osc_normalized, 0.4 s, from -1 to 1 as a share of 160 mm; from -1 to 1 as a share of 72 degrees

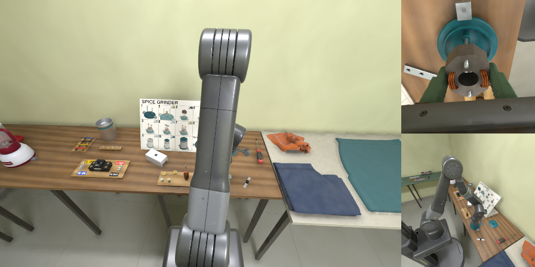R 439 -62 86, 1 24 -97, -100 0 -1, 54. Base. Camera -83 3 738, 76 3 -64, 4 -100 0

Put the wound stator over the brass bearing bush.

[0.001, 0.002, -0.165, 0.000, 0.000, 0.000, 0.17, 0.000, 0.000, 0.000]
